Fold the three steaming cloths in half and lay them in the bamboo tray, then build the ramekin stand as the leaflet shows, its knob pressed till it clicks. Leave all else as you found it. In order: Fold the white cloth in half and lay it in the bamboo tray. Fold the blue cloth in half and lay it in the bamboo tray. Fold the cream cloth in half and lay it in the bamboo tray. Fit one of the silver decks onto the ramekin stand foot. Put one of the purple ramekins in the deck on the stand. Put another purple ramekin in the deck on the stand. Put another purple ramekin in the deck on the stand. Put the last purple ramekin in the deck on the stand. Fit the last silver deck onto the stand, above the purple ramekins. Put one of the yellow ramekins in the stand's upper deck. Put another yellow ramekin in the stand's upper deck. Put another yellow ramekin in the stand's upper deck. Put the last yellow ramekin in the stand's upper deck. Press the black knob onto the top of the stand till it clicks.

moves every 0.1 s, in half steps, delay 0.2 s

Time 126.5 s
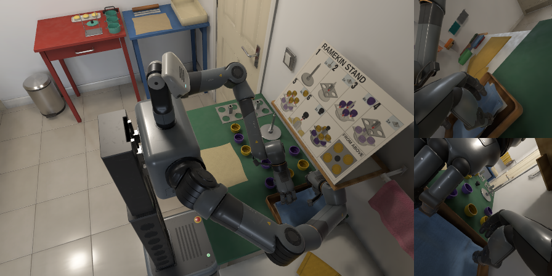C550 R614765400524596514476492597042t517518624i526576624m506576625r485576621e552694315 L578766391519598495476509597040t516481624i526425625m506425625r485425621e524674481

L499498498m500499500
hold
hold
R490500498t500499500i500501500m500501500 L489500497498500501500i500499500m500499500r500499500
R478500496501498502500t500498500i500502500m500502500r500502500 L477500494t500502500i500497500m500497500r500497500
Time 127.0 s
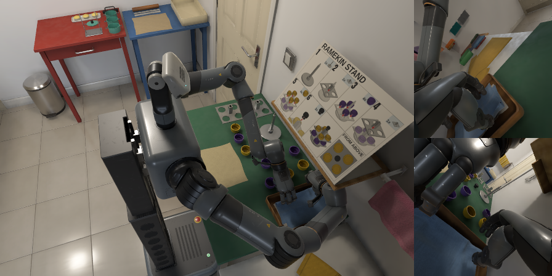C550 R613764399524596516476490596046t517515624i526578624m506578625r485579621e551694313 L578764390519598495475510596047t516485624i526422625m506422625r485422621e524675483

R459500490i500502500m500502500 L460500489499498503500
R444500484501498502500t500498500i500502500m500502500r500502500 L443500483498498505500t500502500
R432500482502496504500t500497500i500503500m500503500r500503500 L432500479498498508500t500503500i500498500m500498500r500498500
R427500482503496505500m500502500 L427498478498498508500i500498500m500498500r500498500
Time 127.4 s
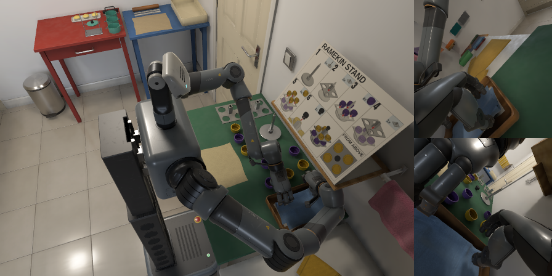C550 R609764399523596517475489596049t517514624i527579624m506580625r484580621e550693310 L573764389518598494475510596050t516486624i527420625m506420625r484420621e522678486

R428500484503496505500t500496500i500503500m500503500r500504500 L428498479498498508500t501504500i500497500m500497500r500497500
R430500483500496504500t500498500r500502500 L429500481498498508500t501502500
R430502487498496505500t500496500i500504500m500504500r500503500 L431502485498498508500t500504500i500496500m500496500r500496500
R429504495498496505500t500498500i500502500m500502500 L429504490499498507500t500502500i500498500m500498500r500498500
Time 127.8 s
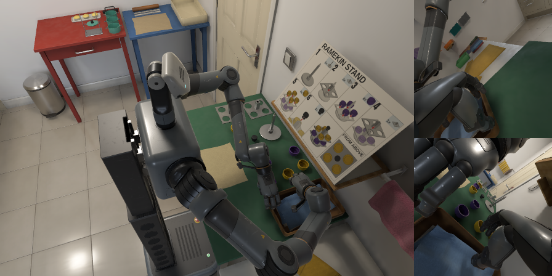C550 R593764395520596519473487595055t516511624i527582624m506582625r484583621e543690301 L558764385513599493472510596055t516489624i527418625m506417625r484417621e518686490

R430506505495496507500t500497500i500503500m500503500r500503500 L430506501500498509500t500503500i500497500m500497500r500497500
R431508514494498510500 L431506511501500511500t500502500i500498500m500498500r500498500
R432508525492498511500t500497500i500503500m500503500r500503500 L432508520501500511500t500503500i500497500m500497500r500497500
R433510527490496510500 L433512524499500512500
